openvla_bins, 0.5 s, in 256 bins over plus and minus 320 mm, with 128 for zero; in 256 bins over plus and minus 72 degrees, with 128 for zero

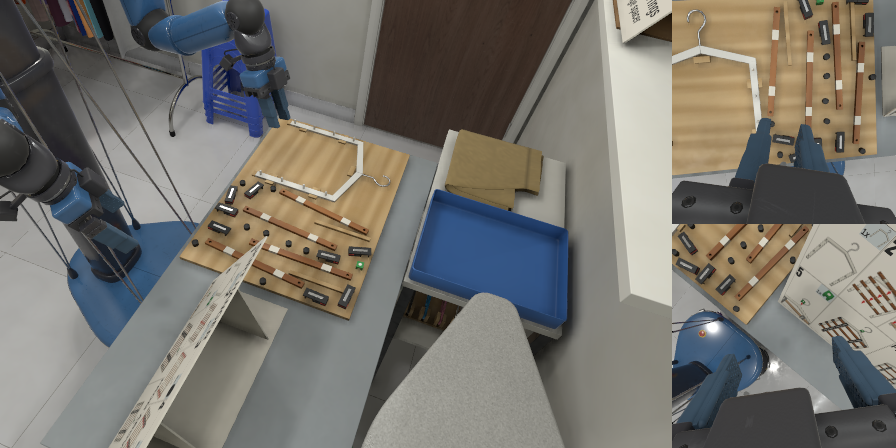R -376 -1 754, 33 44 84, 50 67 -55, 94. L -130 -239 980, 20 74 64, -57 62 -54, 27. Base. Camera 920, 8 -62 -78

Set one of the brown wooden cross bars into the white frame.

128 128 128 128 128 128 255 128 128 128 128 128 128 74 133 120 128
